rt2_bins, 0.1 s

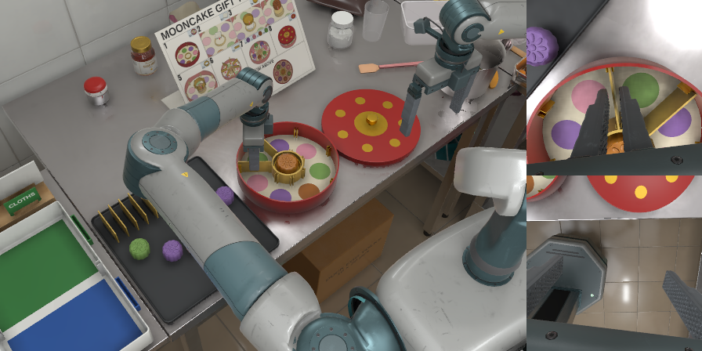R 440 -283 248, 0 0 -100, 0 -100 0, 128. L 665 37 43, 0 0 -100, 88 -48 0, 14. Camera -117 444 1159, 53 -29 -80, -49 -87 0

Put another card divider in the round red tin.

0 128 128 128 128 128 128 0 128 130 141 128 128 124 226
